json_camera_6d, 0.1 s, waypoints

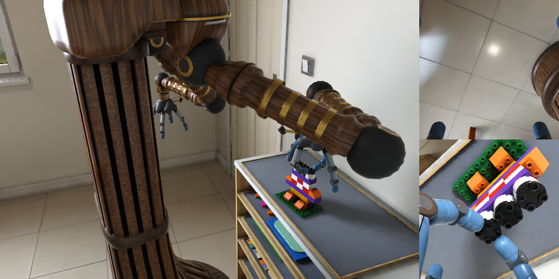R 351 112 1187, 2 91 42, 90 -20 38, 25, tips 0 -22 162, 115 0 177, 0 23 162, -116 0 177. L -244 -67 1960, 4 91 42, 99 1 -11, 195, tips 0 110 179, 110 0 179, 0 -110 179, -110 0 179. Base. Camera 767, -4 -91 -42
{"right": {"position": [0.351, 0.112, 1.187], "rotation": [-0.431, -0.375, 0.821, 0.902, -0.197, 0.384], "gripper": 0.025, "thumb": [0.000, -0.022, 0.162], "index": [0.115, 0.000, 0.177], "middle": [0.000, 0.023, 0.162], "ring": [-0.116, 0.000, 0.177]}, "left": {"position": [-0.244, -0.067, 1.960], "rotation": [0.106, -0.417, 0.903, 0.994, 0.008, -0.113], "gripper": 0.195, "thumb": [0.000, 0.110, 0.179], "index": [0.110, 0.000, 0.179], "middle": [0.000, -0.110, 0.179], "ring": [-0.110, 0.000, 0.179]}, "base": [0.000, 0.000, 0.000]}

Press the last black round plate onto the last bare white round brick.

{"right": {"position": [0.351, 0.111, 1.186], "rotation": [-0.431, -0.375, 0.821, 0.902, -0.196, 0.384], "gripper": 0.027, "thumb": [0.000, -0.023, 0.162], "index": [0.115, 0.000, 0.177], "middle": [0.000, 0.024, 0.162], "ring": [-0.117, 0.000, 0.176]}, "left": {"position": [-0.244, -0.067, 1.960], "rotation": [0.106, -0.417, 0.903, 0.994, 0.008, -0.113], "gripper": 0.195, "thumb": [0.000, 0.110, 0.179], "index": [0.110, 0.000, 0.179], "middle": [0.000, -0.110, 0.179], "ring": [-0.110, 0.000, 0.179]}, "base": [0.000, 0.001, 0.001]}
